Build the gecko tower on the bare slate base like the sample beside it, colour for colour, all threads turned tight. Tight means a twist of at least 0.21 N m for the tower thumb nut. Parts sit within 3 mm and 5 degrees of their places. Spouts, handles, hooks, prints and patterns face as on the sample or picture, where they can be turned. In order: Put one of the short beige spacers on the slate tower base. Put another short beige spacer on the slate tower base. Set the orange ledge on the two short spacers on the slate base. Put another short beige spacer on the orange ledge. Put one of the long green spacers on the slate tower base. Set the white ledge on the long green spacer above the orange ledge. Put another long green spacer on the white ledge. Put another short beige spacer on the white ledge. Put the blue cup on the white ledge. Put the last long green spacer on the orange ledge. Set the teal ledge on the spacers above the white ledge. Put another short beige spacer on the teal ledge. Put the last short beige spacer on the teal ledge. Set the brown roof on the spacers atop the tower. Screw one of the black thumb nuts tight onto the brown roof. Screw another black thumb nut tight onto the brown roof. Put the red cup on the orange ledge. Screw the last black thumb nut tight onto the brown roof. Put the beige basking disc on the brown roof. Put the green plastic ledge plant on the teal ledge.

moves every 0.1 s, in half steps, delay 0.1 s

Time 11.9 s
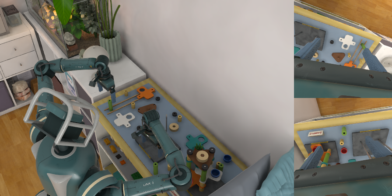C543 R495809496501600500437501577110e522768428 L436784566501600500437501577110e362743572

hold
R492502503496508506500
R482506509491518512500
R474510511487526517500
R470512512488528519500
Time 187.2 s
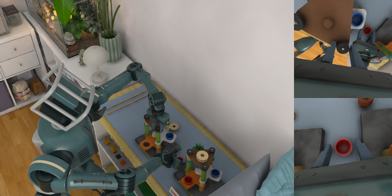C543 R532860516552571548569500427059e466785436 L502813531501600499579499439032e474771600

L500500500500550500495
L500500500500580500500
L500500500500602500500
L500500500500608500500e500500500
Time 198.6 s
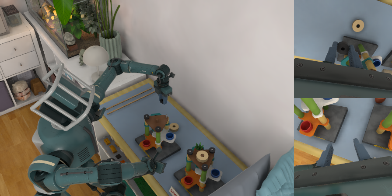C543 R504838497532571563589499455053e456746419 L511816586500600500561500421029e445777621

L507476440500464500500
L508476438498464501500
L508476438498464501500
L506476439500464500500
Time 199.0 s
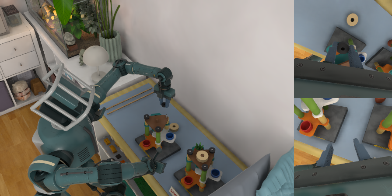C543 R504838497532571563589499455053e456746419 L512811573501600500580499440029e453776617

L506478439500464500500
L506480439500464500500
L507488447500468500500e530486477
L506498456498474501500
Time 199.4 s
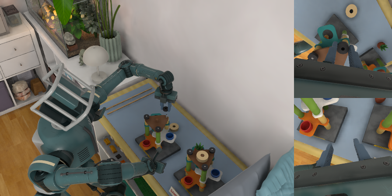C543 R504838497532571563589499455053e456746419 L513806560501600500593499462029e462774611

L503500473498484501500
hold
L500500500
hold
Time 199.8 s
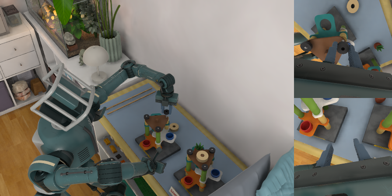C543 R504838497532571563589499455053e456745419 L514806556500600499596499472029e466773608

hold
L500506500
L500510500
L501512502
L499514503
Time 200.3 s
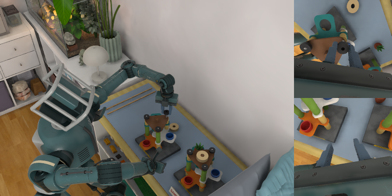C543 R504838497532571563589499455053e456745419 L514807556500600499596499472029e465773608

L498514501
L500512500
L500512500
L500512500
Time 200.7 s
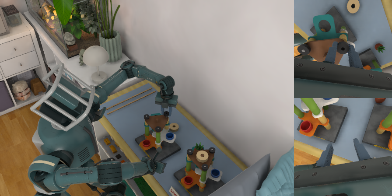C543 R504838497532571563589499455053e456745419 L514810556500600499596499472029e465774609

L500508500
L500504500
hold
hold
L500500500500544500500
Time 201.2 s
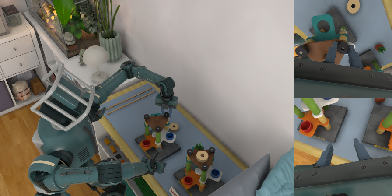C543 R504838497532571563589499455053e456745419 L514812556501600499596499472029e465775609

L500500500500588500500
L500500500500606500500
L500500500500608500500
L500500500500608500500
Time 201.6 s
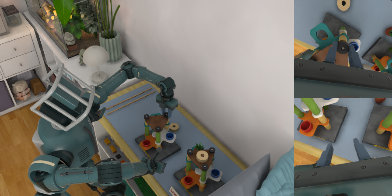C543 R504838497532571563589499455053e456745419 L514812556500600499570499428029e465775609

L499500498500608500500e500498500
L499500498500608500500
L499500498500608500500
L499500498500608500500
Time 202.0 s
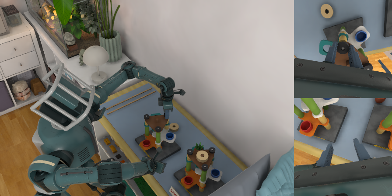C543 R504838497532571563589499455053e456746419 L514812556500600500498500400029e465775609

L499500498500608500500
L497500499500610500500e498496501
L497500499500608500500
L497500499500608500500
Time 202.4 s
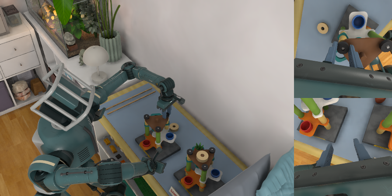C543 R504838497532571563589499455053e456746419 L514812555501600500427501432029e465775609

L497500499500608500500
L497500499500610500500
L498500501500610500500
L498500501500608500500
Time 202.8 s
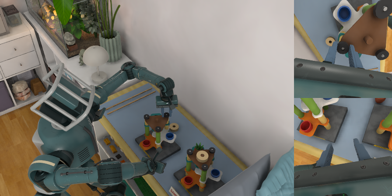C543 R504838497532571563589499455053e456745419 L514812555501600500400501505029e465776609

L498500501500608500500e495498504
L498500501500608500500
L498500501500608500500
L498500501500608500500
